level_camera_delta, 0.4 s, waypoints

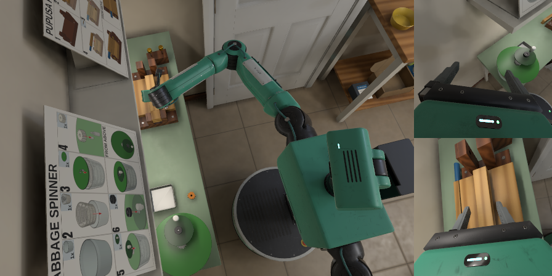R -265 1088 612, -33 79 51, 94 25 23, 62. L -79 865 -217, -72 64 29, 52 21 83, 110. Base. Camera 1190, -2 94 34, 100 2 0

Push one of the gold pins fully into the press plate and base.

R527475551502454501484 L500500500 B500500500
